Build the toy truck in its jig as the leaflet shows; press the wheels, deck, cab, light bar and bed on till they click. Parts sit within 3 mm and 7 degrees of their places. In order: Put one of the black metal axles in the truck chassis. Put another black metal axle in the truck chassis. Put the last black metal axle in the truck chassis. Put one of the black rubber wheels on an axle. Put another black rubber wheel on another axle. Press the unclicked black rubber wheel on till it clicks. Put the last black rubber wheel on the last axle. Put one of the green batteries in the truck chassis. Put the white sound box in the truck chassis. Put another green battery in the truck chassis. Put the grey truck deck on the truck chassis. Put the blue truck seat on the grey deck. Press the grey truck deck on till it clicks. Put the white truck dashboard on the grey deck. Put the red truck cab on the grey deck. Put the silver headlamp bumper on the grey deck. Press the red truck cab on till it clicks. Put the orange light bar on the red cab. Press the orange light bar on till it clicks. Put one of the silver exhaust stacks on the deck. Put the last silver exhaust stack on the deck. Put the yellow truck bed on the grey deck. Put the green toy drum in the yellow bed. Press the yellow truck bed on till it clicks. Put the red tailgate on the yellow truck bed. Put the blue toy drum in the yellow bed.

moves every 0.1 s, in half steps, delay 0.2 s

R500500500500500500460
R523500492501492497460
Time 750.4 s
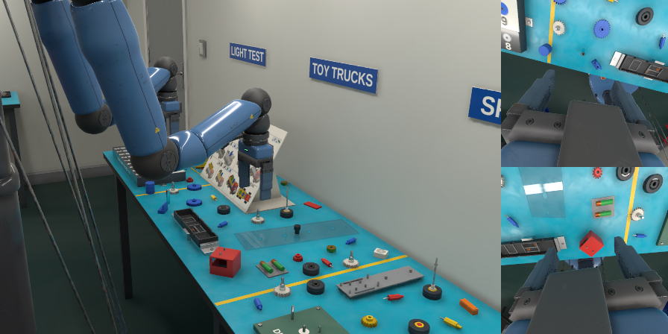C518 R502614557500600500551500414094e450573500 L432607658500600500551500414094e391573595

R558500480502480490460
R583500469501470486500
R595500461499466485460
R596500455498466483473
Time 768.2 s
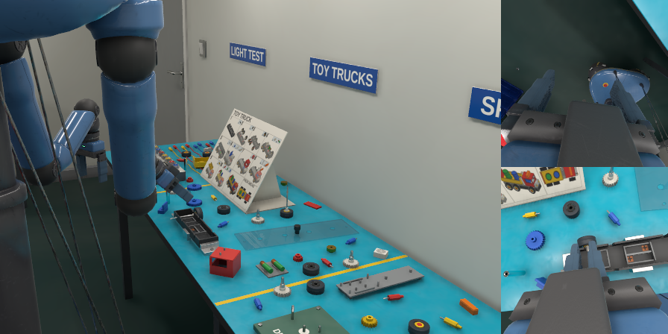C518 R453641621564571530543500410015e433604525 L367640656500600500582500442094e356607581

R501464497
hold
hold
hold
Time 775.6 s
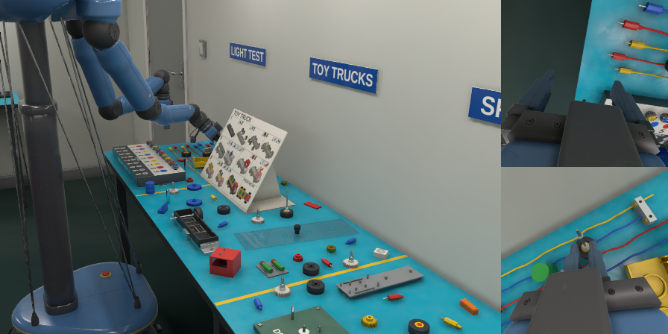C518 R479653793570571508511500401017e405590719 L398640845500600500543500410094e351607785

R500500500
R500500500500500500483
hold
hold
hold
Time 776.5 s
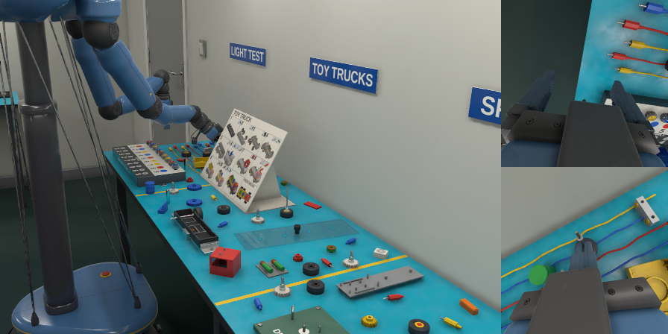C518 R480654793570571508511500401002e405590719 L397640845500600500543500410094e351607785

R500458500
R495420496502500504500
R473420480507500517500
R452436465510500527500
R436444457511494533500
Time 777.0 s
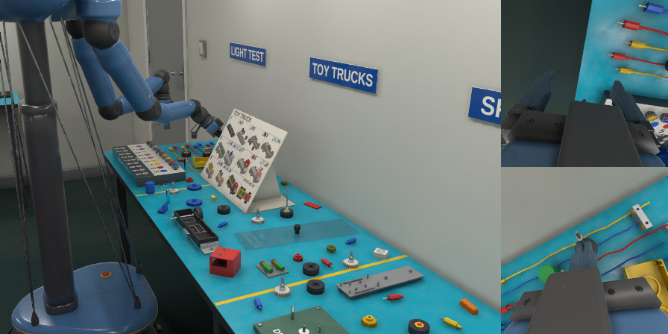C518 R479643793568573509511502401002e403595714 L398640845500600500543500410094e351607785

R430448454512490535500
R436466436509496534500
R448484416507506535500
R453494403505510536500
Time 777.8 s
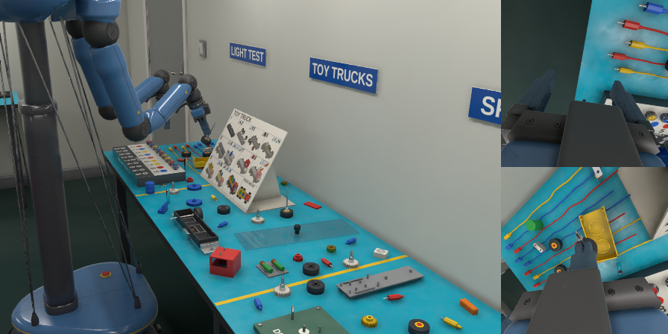C518 R453628762525595520502521402002e396607689 L398640845500600500543500410094e351607785

R503488412510524522500
R527490420511530517500
R542492425513534511500
R543492427514536509500
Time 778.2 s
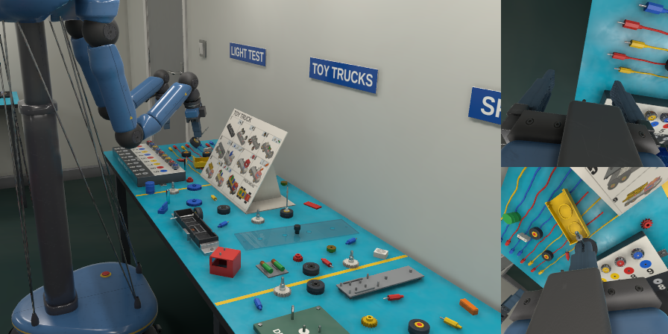C518 R449626744511597524488525404002e394609681 L397640845500600500543500410094e351607785

R538490427513536507500
R533488426514534506500
R530488425514534506500
R528488426514534506500
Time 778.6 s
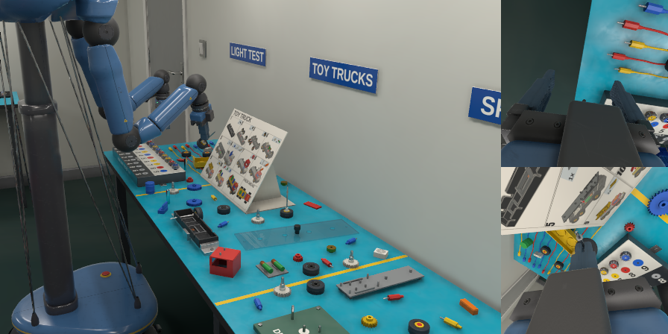C518 R458624728511594531461533414002e393610674 L398640845500600500543500410094e351607785

R527490424512534505500
R529496423510534506500
R534500423511536508500
R533504419512536510500
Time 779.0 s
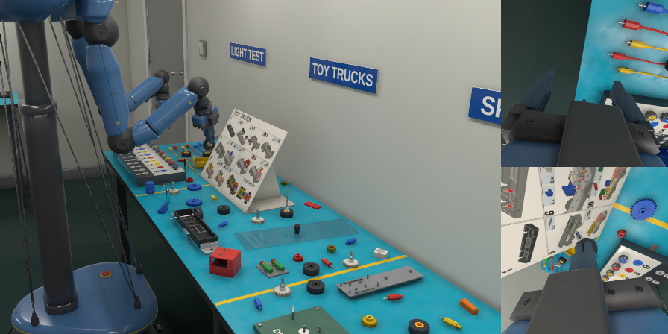C518 R464621711516591538439539431002e390610670 L397640845500600500543500410094e351607785

R530504416511534508500
R524504414511536508500
R520502414511536508500
R517502414512534505500
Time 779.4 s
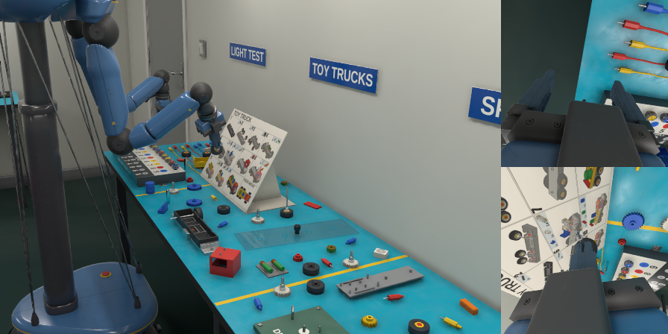C518 R471622693521588542421540454002e390610667 L398640845500600500543500410094e351607785

R512502412512534505500
R506502410512536505500
R502500410512536505500
R496500412514534504500
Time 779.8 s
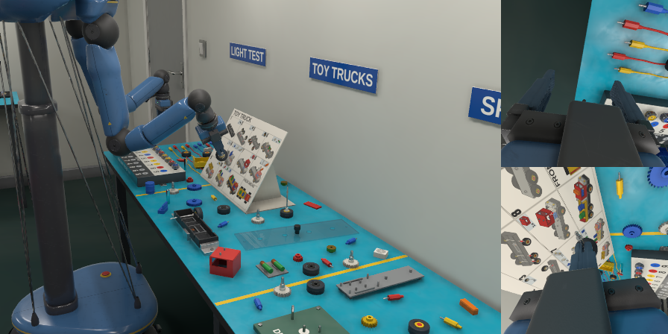C518 R475622673528585544410539481002e391610664 L397640845500600500543500410094e351607785

R493500411514534504500
R489500411513536502500
R482498412514536501500
R477498415514534501500
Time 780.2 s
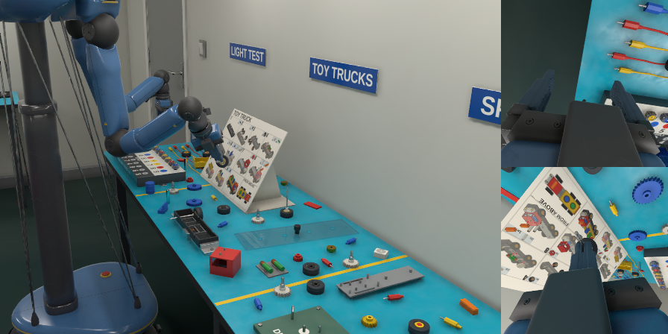C518 R474622650538581544408536514002e390610661 L397640845500600500543500410094e351607785

R474500414513534500500
R474508421514534501500
R475518432515534503500
R480532445516534505500
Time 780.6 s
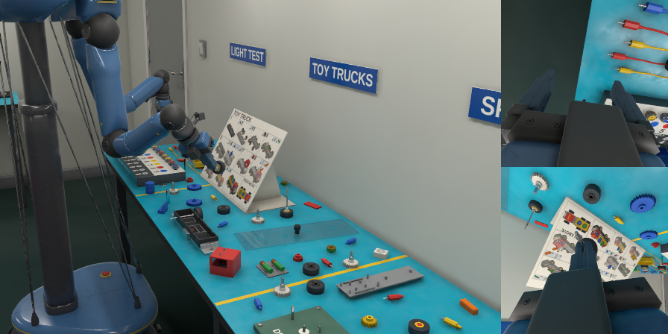C518 R470622633548577542414533539002e389610659 L397640845500600500543500410094e351607785

R484546457517534507500
R485552463517532507500
R483552464517532507500
R479554466517532507500
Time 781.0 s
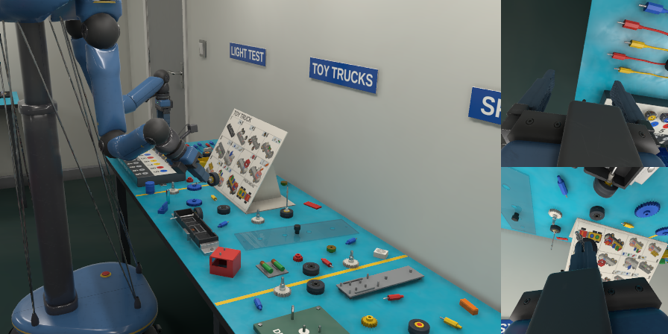C518 R465631619557573537428522566002e386611659 L397640845500600500543500410094e351607785

R476556468518532508500
R475554470518532508500
R476552472517532507500
R484534483511520503500
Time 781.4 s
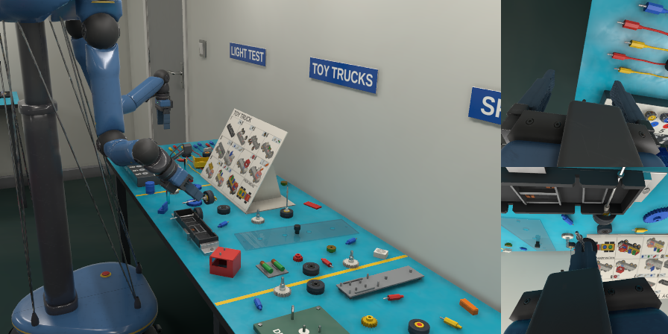C518 R461641613561572534444509582002e384611661 L397640845500600500543500410094e351607785

R494512497
R498500501498502501500
R500498500
hold
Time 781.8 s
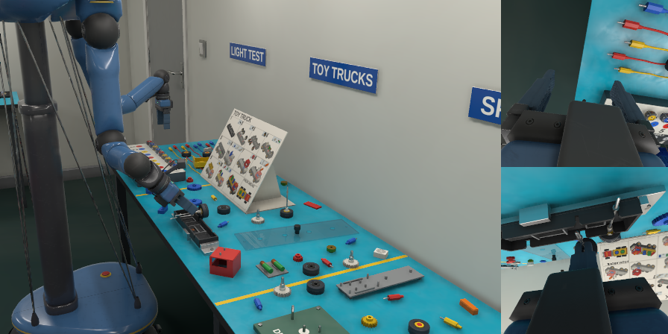C518 R457649609564571530457500590002e383611662 L397640845500600500543500410094e351607785

hold
hold
R500512500502498499500
R502524499
R502524499
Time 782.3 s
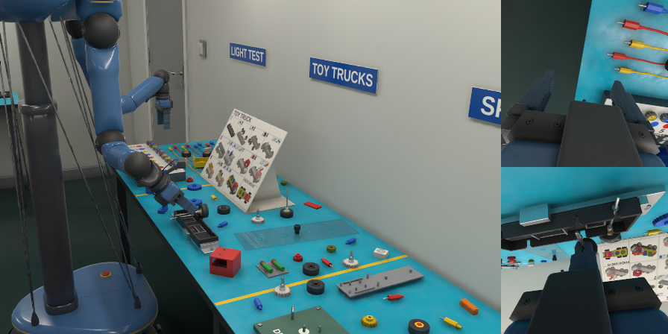C518 R457649609564571530457500590002e383611662 L397640845500600500543500410094e351607785

R500520500
R498518501
R500516500
R500510500
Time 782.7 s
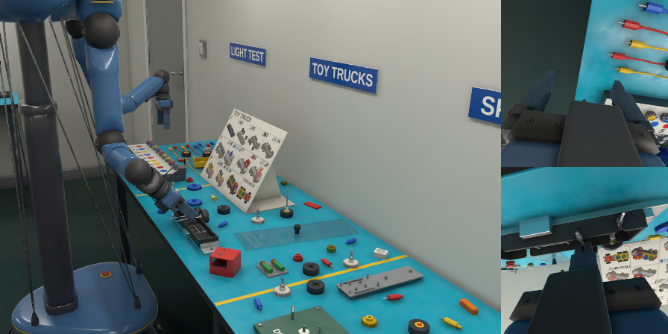C518 R458655609564571531457500590002e383611662 L398640845500600500543500410094e351607785

hold
hold
R500498500500500500513
hold
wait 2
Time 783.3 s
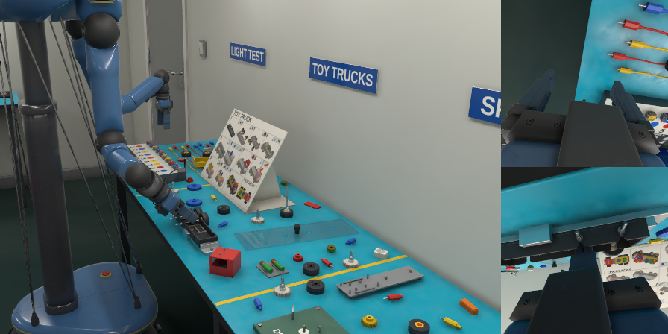C518 R458656609564571531457500590002e383611662 L397640845500600500543500410094e351607785

hold
hold
R500496500
R499476498
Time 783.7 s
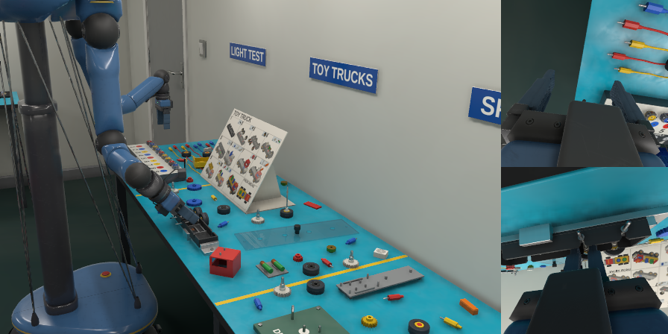C518 R458656609564571531457500590015e383611662 L397640845500600500543500410094e351607785

R503454501500498500500
R531446511501492497500
R560450522502484495500
R581460533502478492500
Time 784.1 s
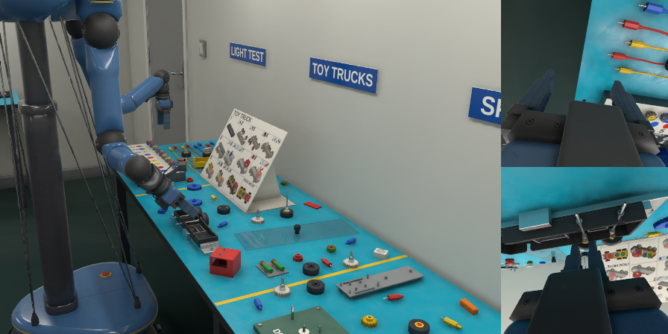C518 R459650609564571531456500590015e383611661 L397640845500600500543500410094e351607785

R594470540502476492529
R599480533502478495500
R604486521502484499500
R605488514501488502500
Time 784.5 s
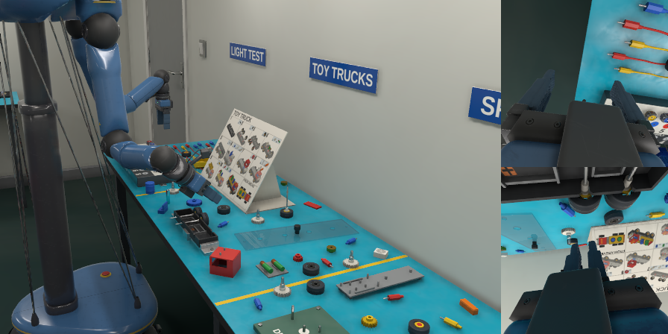C518 R477642617561567543441501581015e390610655 L397640845500600500543500410094e351607785

R605490514499490503500
R603488519497492504500
R603482527497494504500
R600478535497494504500
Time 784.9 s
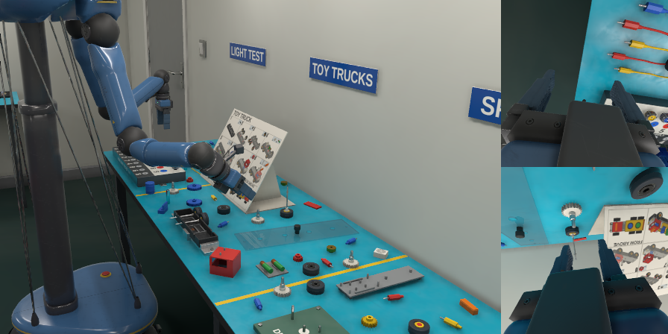C518 R501639621555568549434500575044e405605645 L398640845500600500543500410094e351607785

R596476539497494504500
R585476541496494502500
R567478537498494501500
R537486523
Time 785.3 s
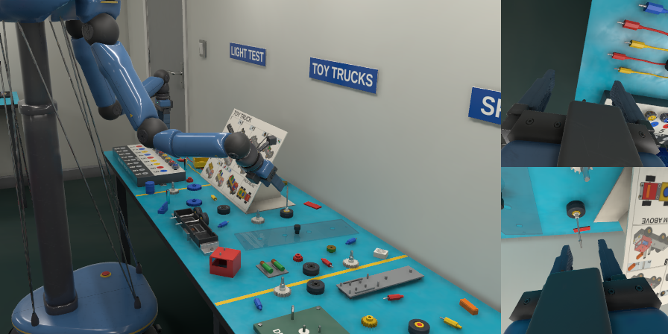C518 R525634630550570550429500571044e426594641 L398640845500600500543500410094e351607785

hold
hold
hold
hold
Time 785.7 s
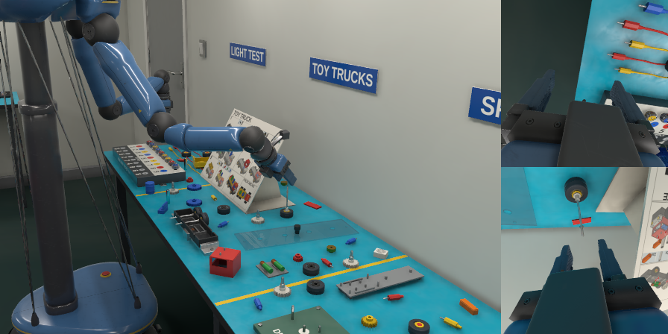C518 R530632633549571551428499570044e430592641 L398640845500600500543500410094e351607785

hold
R500534500498500501473
R500566500
R500578500
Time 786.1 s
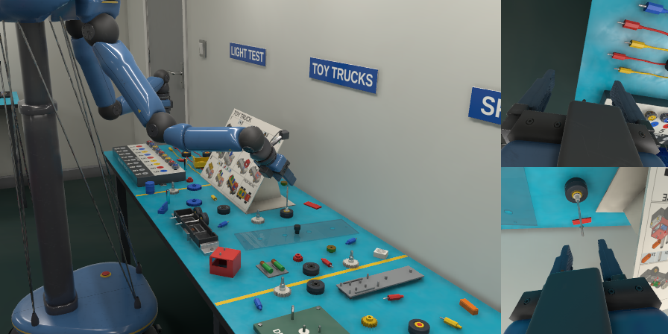C518 R530633633549571551428500570044e430592641 L397640845500600500543500410094e351607785

R500574500
R499558498
R499536498
R500518500
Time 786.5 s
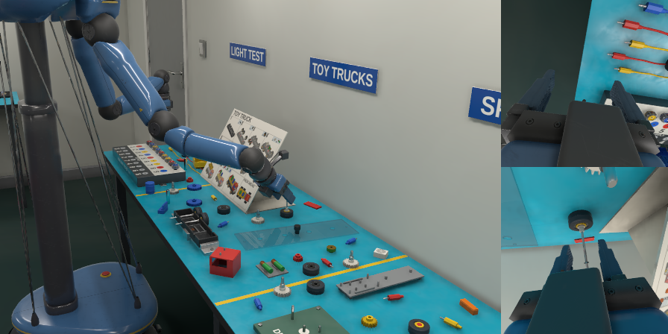C518 R530650633549571551428499570044e432590640 L398640845500600500543500410094e351607785

R500508500
hold
hold
R500500500500500500483
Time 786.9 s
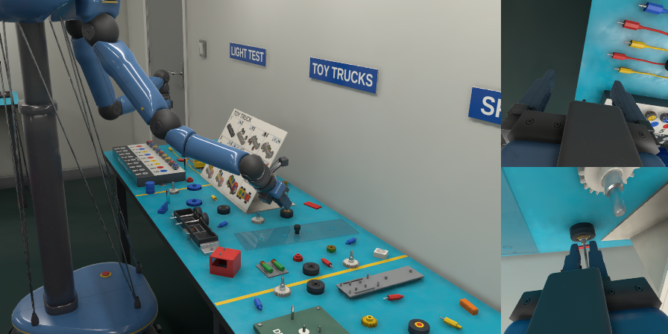C518 R530654633549571551428500570017e433589639 L397640845500600500543500410094e351607785

hold
hold
hold
hold
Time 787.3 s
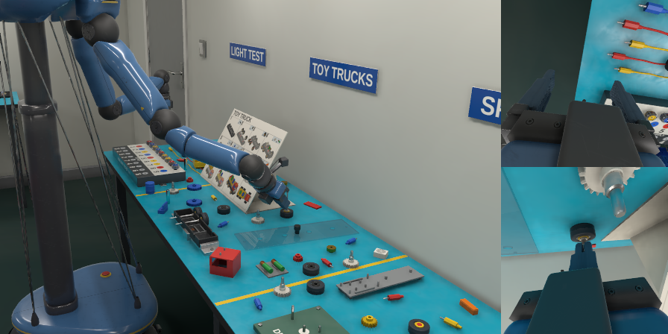C518 R530654633549571551428500570002e433589639 L398640845500600500543500410094e351607785

hold
R500474500
R499450498499498498500
R494444489494492492500
R489450479489486488500
R486464469484482483500
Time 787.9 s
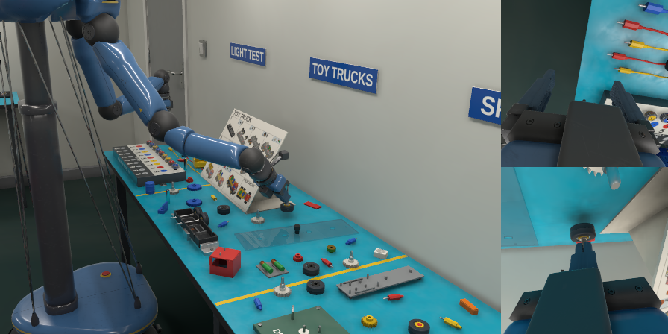C518 R530647633549571550427502569002e432590640 L398640845500600500543500410094e351607785

R483482464481478481500
R482488462479476482500
R482488462479476482500
R482488462478476480500
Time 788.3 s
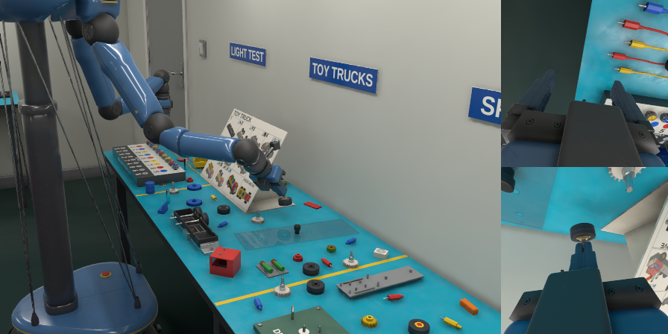C518 R526640625551571548419522553002e427592638 L398640845500600500543500410094e351607785

R480488463478474480500
R478488464479476482500
R478488464477476483500
R477490465477476483500
